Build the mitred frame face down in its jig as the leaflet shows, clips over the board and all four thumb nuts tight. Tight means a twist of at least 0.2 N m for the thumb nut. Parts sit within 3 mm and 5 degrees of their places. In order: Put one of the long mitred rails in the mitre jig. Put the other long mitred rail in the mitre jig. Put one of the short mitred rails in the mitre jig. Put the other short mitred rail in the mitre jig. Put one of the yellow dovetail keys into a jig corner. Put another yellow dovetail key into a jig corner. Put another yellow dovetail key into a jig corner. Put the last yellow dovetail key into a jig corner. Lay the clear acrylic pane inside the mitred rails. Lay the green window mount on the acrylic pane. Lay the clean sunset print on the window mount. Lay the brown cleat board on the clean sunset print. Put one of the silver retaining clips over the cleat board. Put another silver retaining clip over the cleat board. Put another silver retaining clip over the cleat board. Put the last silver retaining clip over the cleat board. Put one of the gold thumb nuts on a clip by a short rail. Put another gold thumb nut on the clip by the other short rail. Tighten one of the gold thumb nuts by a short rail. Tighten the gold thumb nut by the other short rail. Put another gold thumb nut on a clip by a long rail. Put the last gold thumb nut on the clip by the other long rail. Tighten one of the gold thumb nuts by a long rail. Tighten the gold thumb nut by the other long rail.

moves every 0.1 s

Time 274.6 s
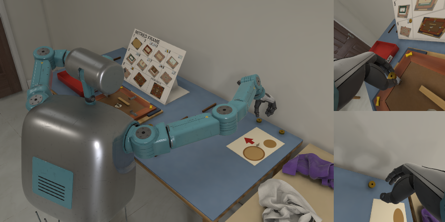C536 R615726561500600500596500528037t515521624i524573625m507573625e555681490 L422726616500600500541500409017t516470624i524437625m507437624e360672593

R492509521
R493508518
hold
hold
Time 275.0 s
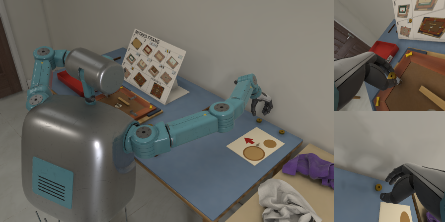C536 R613729567500600500596500529037t515521624i524573625m507573625e553682495 L422726616500600500541500409017t516470624i524437625m507437624e360672593

hold
hold
R504514505
R508528508500499500500t500502500i500497500m500498500
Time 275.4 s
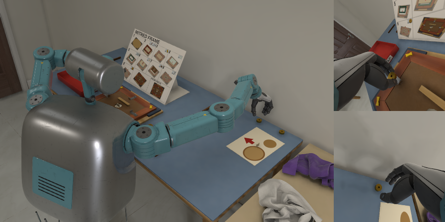C536 R614730567500600500596500529037t515521624i524573625m507573625e553683496 L422726616500600500541500409017t516470624i524437625m507437624e360672593

R508532508t500508500i500491500m500492500 Lt499490497m500503499
R505525504t500503500i500496500m500497500
R502514501500500500500t500505499i500498499m500498499
R500506500t500501500i500497500m500498500
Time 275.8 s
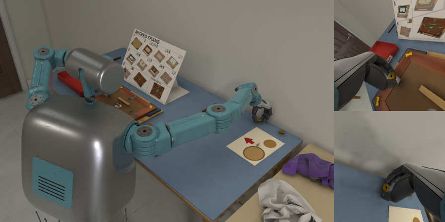C536 R616741569500600500595500530027t515526624i524568625m507568625e551689501 L423726616500600500541500409018t514470624i524437625m506437625e360672593

Rt500503500i500496500m500496500
R500500500
Rt500504500i500495500m500496500 Lt502490498m500504499
Rt500499500i500499500m500496500
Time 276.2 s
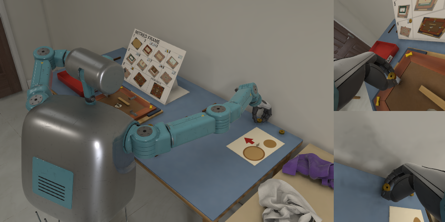C536 R616741569500600500595500530021t515528624i524564626m507564625e551689501 L423726616500600500541500409018t514470624i524437625m506437625e360672593

Rm500496500
Rt500505499i499497499m500499499
Rt501512497i499494498m500498498
Rt501511498i499495499m500499499
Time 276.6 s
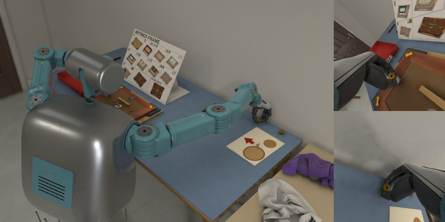C536 R616741569500600500595500530019t515528624i524563625m507563625e551689501 L423726616500600500541500409018t515470624i524437625m506437625e360672593

Rt501510498m500497499
R500497500t501511498i499494499m499496499 L496502503500495500500e500496499
R500493500t501511497i499493498m499495498 L490505508500486500500e504494499
R499486499t501511497i499492498m500494498 L489506509500484500500e506496500
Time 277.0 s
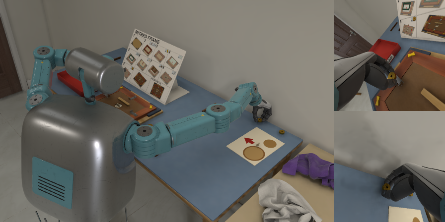C536 R616740569500600500595500530018t515530624i524563626m506563625e551688501 L421727617500600500549500413018t515470624i524437625m506437625e361670592

R496481496 L494504505
R493474493t501512497e506484485 L498500502500497500500
R490468491i499492497
R482474492500493500500t501513496
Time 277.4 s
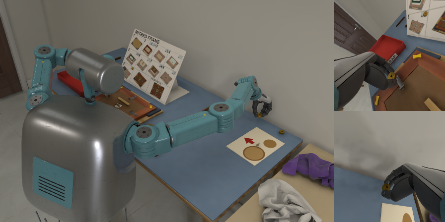C536 R613730567500600500595500530018t515530624i524562626m507562625e553683495 L419728619501600500556500417018t515470624i524437625m506437625e361670592

R470489497500480500500
R456497500500467501500t502515496i498492498m499494498
R444499501500457501500
R437500502500452500500e506504466 Lt502489497
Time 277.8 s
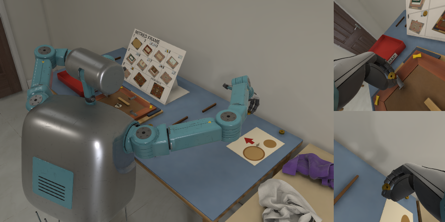C536 R596727566500600500575500566017t515530624i524563626m506562625e558683480 L419728619500600500556500417018t515470624i524437625m506437625e361670592

R435501503500450500500i498491497e503503474
R435501503500449501500e501502483
R435500503500449501500e501505495
R435500503500450501500e500504502
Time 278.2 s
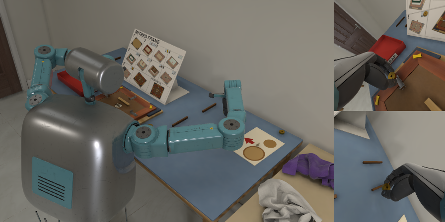C536 R569727567501600500514500599017t515530624i524562626m506562625e558684472 L419728619500600500556500417017t515470624i524437625m506437625e361670592

R435502503500450501500
R434500503500449501500
R434501503500449501500
R434501504500450501500
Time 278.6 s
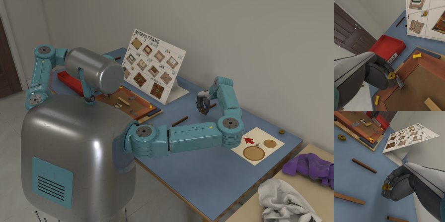C536 R543727568501600500445501584017t515530624i524562626m506562625e558686479 L419728619500600500556500417017t515470624i524437625m506437625e361669592

R435501504500450501500e492501541
R435500503499449501500e487500549
R435500504499449501500e482501553 L500500500
R434501503500450501500e476502555
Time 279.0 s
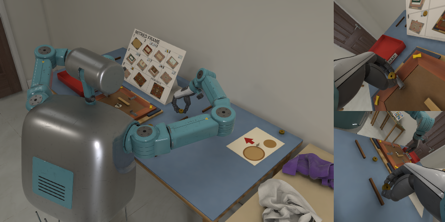C536 R516727569501600500404501526017t515530624i524562626m506562625e553686497 L419728619500600500556500417017t515470624i524437625m506437625e361670592

R434501503500451501500e470502555
R435500503500451501500e462501557
R435501503500451500500e453500558
R436501502500451500500e446499554
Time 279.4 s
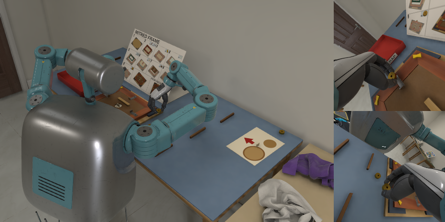C536 R489728570500600500410500457017t515530624i524562626m506562625e538687521 L419728619500600500556500417017t515470624i524437625m506437625e361670592

R437500501500452500500e439498549
R445500502500458500500e440498539
R457500502500468500500e450495527
R474501500500480500500e468494515
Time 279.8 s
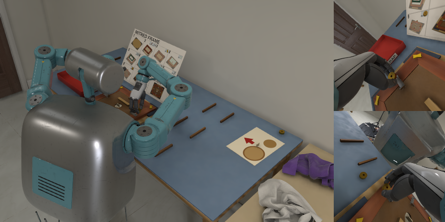C536 R466728571500600499450499413017t515530624i524562626m506562625e514685537 L419728619500600500556500417017t515470624i524437625m506437625e361670592

R489500500
hold
hold
hold
hold
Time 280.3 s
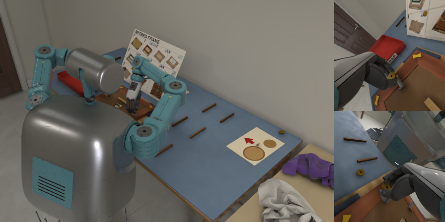C536 R463728571500600500457500410017t515530624i524562626m506562625e510684539 L419728619500600500556500417017t515470624i524437625m506437625e361670592

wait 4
Rt501515495i499491497 L499500500
hold
hold
Li499506499
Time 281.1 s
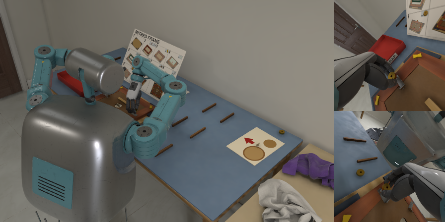C536 R463728571500600500457500410017t515530624i524562625m506562625e511684539 L419728619500600500556500417017t515470624i524437625m506437625e361670592

hold
hold
R501501502 L501502501
R501502503 L501505502500500501500
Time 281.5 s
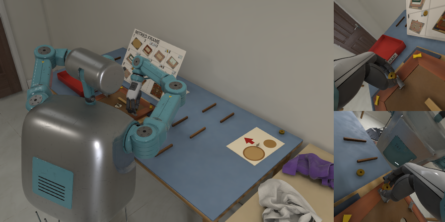C536 R463728571500600500457500410017t515530624i524562625m506562625e510685539 L419729619500600500556500417017t515469624i524437626m506437625e361670592

R501504502 L501506501
R500506501501500500500 L500504500
R500506500 L500503500
R500504500 L500503500
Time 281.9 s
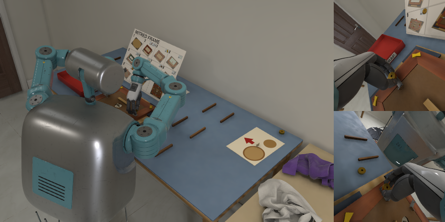C536 R463730572500600500457500410017t515530624i524562625m506562625e510686539 L419730619499600500556500417017t515469624i524437626m506437625e362671593

R500503500 L500504500
R500503500 L500503500
R500503500
R500503500
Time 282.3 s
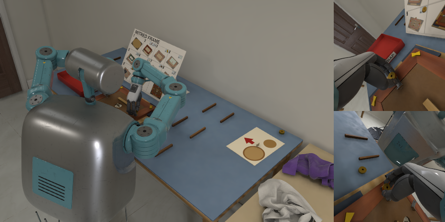C536 R464731572500600500457500410017t515530624i524562625m506562625e511686539 L419732619499600500556500417017t515469624i524437626m506437625e362671593

hold
hold
Ri498490497
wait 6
R499501500t502513497m501494498 L500501500t501491498i499506498
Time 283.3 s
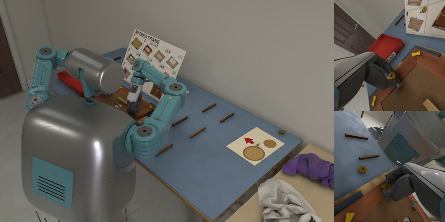C536 R464732572500600500457500410017t515530624i524562625m506562625e511687539 L419732619499600500556500417017t515469624i524437626m506437625e362671593

R499502500500503500500t502512497i498491497m501495498 L500502500500504500500t501492498
R500502500500522500500t502511497e518501493 L500502500500523500500i499505498
R501501500500543500500i498492498m500496499 L500502500500543500500t501492498m500503499
R501501501500555500500m500497499e546500474 L500501500500554499500e449507487
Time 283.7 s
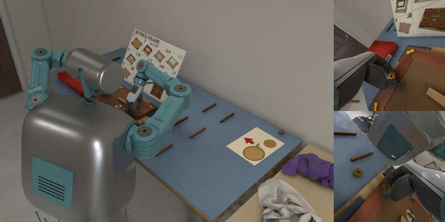C536 R463732572501600501432501427017t515530624i524561625m507562625e518687535 L419732619499600500529500404018t515470624i524437625m506437625e354672591

R502501501500557501500t502511497i498493498 L500501500499557499500t501491498m500504499
R502501501500557501500e543492467 L500501499500557500500t502490497i499505499
R502501500500556501500 L500501499500556500500m500504498
R502501500500552501500 L500500499500552500500
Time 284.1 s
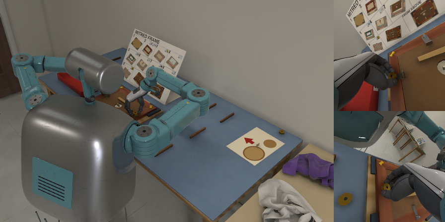C536 R464732572501600501400501499018t515530624i524562626m507563625e535684523 L419732619499600500450500413017t516469624i524436625m506437625e335677584

R502501500500547501500e518471476 L500501500499547499500i499506498e483506490
R502501500500543501500 L500501500500543499500t500491498
R502501500500540500500e501461486 L500500500500540500500
R502501500500538500500 L500500500500538500500
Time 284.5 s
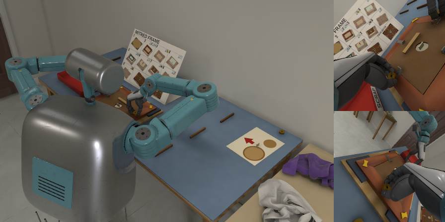C536 R464732571500600500419500558018t515530624i524562626m507563625e540671515 L419732619500600500409500459017t516469624i524437625m506437625e331680581

R502501499499538500500t501509497e493479498 L500500500500538500500
R502501499499540500500 L500500500500540500500
R502501499500543500500t501509498m500495498 L500500500500543500500
R501501499501548499500 L500500500500548500500
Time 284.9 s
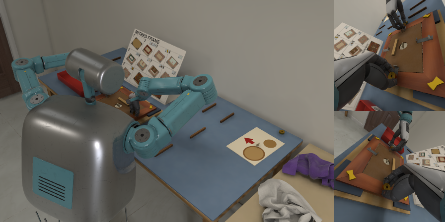C536 R464732571499600499462500593018t515531624i524563626m507563625e536664516 L418732619500600500401500515017t516469624i524437625m506437625e337683586

R501501499500553499500 L500500501500553500500
R501501499500557499500 L500500501500556500500e550503520
R501501499500558499500 L500500501500556500500
R501501498500557499500e451495529 L501500500501557500500
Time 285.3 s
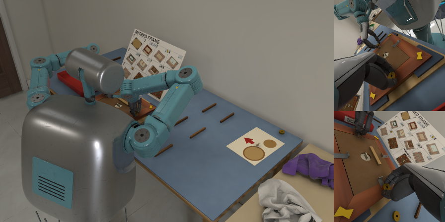C536 R464732571499600500539500592018t515530624i524563626m507563625e521661527 L418732620500600500440501580017t516469624i524436625m506437625e356685594

R500501498500556499500t502508498 L501501500501556501500t500492498m500504499
R500500498500541499500t501504499i499496499m500498499 L501500500501541501500t500496499i499502500m500502500e539496504
R500500498499519499500t499500500i500501500m500501500 L500499500t499500500i500499500m500499500
R501499499499489499500t499499500 L500498500501488501500t500501500i500499500m500498500
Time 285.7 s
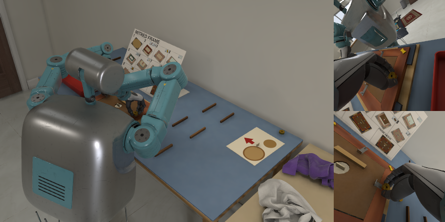C536 R464732571499600500582500557019t516529624i525564626m507563625e508661534 L419732619501600500492500600019t516470625i524436626m506437625e371684596

R500498500500463499500t499498500i500502500m500502500e527495486 L500497500501462501500t499501500i500498500m500498500
R500497501501448499500t500498500i500502500m500503500 L500497499500448501500t500502500i500498500m500498500
R500498500501443500500t500498500m500503500 L500498499500444500500
R501501500500443500500i500502500e548510471 L500501500500443500500e444499484
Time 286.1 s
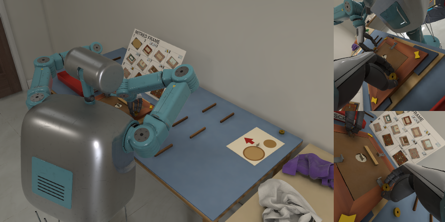C536 R463731571500600500531500595024t515527624i525566626m507566625e523661526 L419731619499600500434499575024t516473625i524433625m506434625e355684593

R501500501500443500500i499502500 L500500501500443499500
R501499501500447500500i499501499e534509473 L499499500500447499500t500501500
R501499500500453500500m499500500e520502480 L500499499501452499500
R501499501500457500500 L500500499501457499500
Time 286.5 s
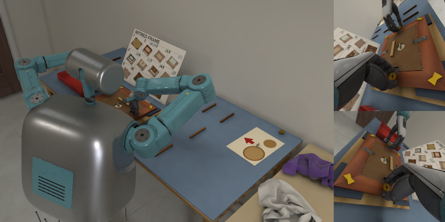C536 R464732571501600499458501591026t515526624i524568625m507567625e536664516 L419732619499600500400499509025t516474625i524433625m506434625e337683586

R500499501501459501500 L500499500500460499500e481492487
R500500501501461501500e511527500 L500500500500461499500
R501500501501462500500e509542506 L500500500500461500500
R501500501500459500500e502551513 L500500500500459500500m500499500
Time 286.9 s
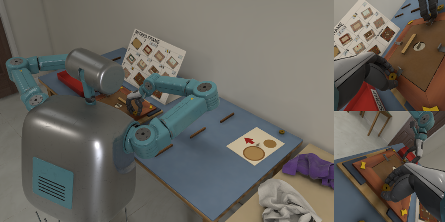C536 R464731571500600500416500554026t515526624i524568625m506567625e540674515 L419732619499600500411499454025t516474625i524433625m506434625e331679581

R501501500500456500500 L500500500500457500500e505499503
R500501500500452500500 L500500500500452500500
R499500500500448499500 L500500501501447500500t499500500
R500500500500444500500 L501499501501444500500
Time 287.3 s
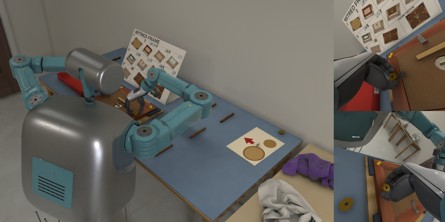C536 R464731571500600500401500490026t515526624i524568625m506567625e534688524 L419731619499600499459499409026t516474625i524433625m506433625e336678585

R500501500500443500500e458504533 L501500501501443500500e546488520
R499502500501443499500t500505500i500496500m500495500e454494531 L500501501501443500500t500494500i500505500m500505500
R499502500501443499500 L500502500501443501500
R500502500501455499500t500505500i500496500m500495500 L500502499500455501500t500498500i500506500e544494510
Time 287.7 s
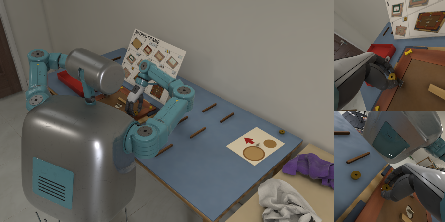C536 R464732571499600500439499420021t516528625i524565625m506564625e516688536 L419732619500600500538500407021t514472625i524436626m506436625e356674592

R500502501500477498500t499500500i500496500m500497500 L500502500500477501500t501496499i499501500m501500500
Rt499505499i500499500m500499499 Lt502492498i499502499m500502499
R500501500501499498500t499509497i500499499m500497498 Lt502488497i499503499m500503499
L500500500t502491498i500503499
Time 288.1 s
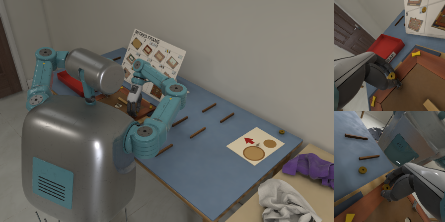C536 R464732571500600500457500410019t516529625i524563625m506563625e511688539 L419732619500600500556501417019t514471625i524437625m506436625e361673593

R500500500 Lt502491498m500503499
R499500500500504500500t500509498i499498500m500496499 L500500500500503500500t502489497m500504498
R499500500500523500500t499508498e518499492 L499500500500522500500t501491498m500502499
R499500500500543500500t499509498 L499500501499543500500
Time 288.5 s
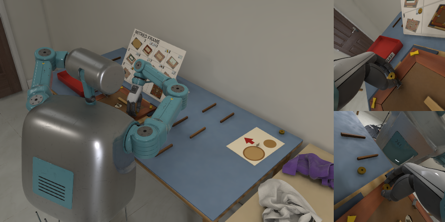C536 R464732571500600500446500416018t516530624i523563625m506563625e514688537 L419732619499600500545501411019t515471625i524437625m507437625e359673593

R500500500500554500500m500495498e545499475 L499500501499554500500i499503499m500502499e450505485
R500500501500557500500t500507498i500499499m500496498 L500500501500557500500t500490498i499504499m500503499
R500500501500557500500t501508498 L500500500500557499500t500489497
R500500501500556501500t501509498i500498499m500495498e536487468 L500501500500557499500e460512480
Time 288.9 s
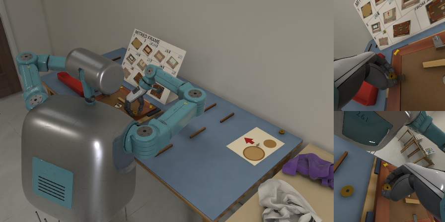C536 R464732571501600500402502480018t515530624i523563625m507564625e532687526 L419732619499600500469499405018t515470625i524437626m507437625e339677586

R500500501500552501500i500497499m500494498 L500501500500553499500t500489497
R500499501500548501500e518470476 L500500501499549499500i499505498
R500500501500544501500m499494498 L500500501499545499500
R501500501500542501500e502465487 L500500501500542499500
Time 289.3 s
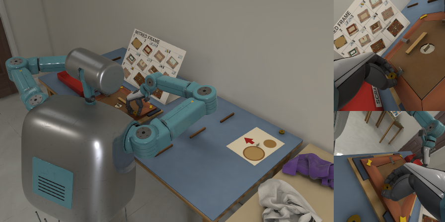C536 R463732571501600500412501548018t516530624i524563624m507564625e540676516 L419732619499600499414499448018t515470625i524437625m507437625e331680581

R501500501500540501500 L500500501501540499500
R501500500500540500500e495482499 L501500500500541500500
R500500500500542500500 L501500500500542500500
R500500501500545501500 L501500500500544500500
